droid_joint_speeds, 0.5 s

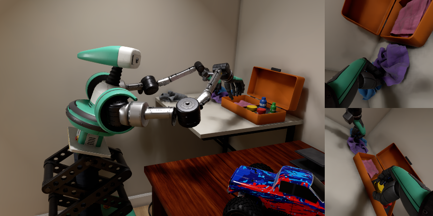R joints 113 37 -67 78 73 -64 3, 736 -133 124, 31 0 -95, 79 56 25, 27, tips 15 26 124, 21 68 125, 4 68 125, -13 69 121, -28 71 109. L joints 104 12 -40 40 30 -69 -10, 835 211 51, 20 31 -93, -94 32 -10, 0, tips 14 -38 126, 21 -54 127, 3 -53 127, -12 -47 122, -28 -49 109. Torso joints 94. Base. Camera -102 -1298 498, 33 89 -31, 94 -35 1

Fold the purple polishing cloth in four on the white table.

[0.00, 0.00, 0.00, 0.00, 0.00, 0.00, 0.00, 0.72, 0.000, 0.000, 0.000, 0.000, 0.000, 0.000, 0.000, 0.000, 0.000, 0.000, 0.000, 0.000, 0.000, 0.000, 0.000, -0.18, 0.22, 0.21, 0.56, 0.24, -0.11, -0.05, 1.00, 0.000, 0.000, 0.000, 0.000, 0.000, 0.000, 0.000, 0.000, 0.000, 0.000, 0.000, 0.000, 0.000, 0.000, 0.000, 0.000, 0.000, 0.000, 0.000]
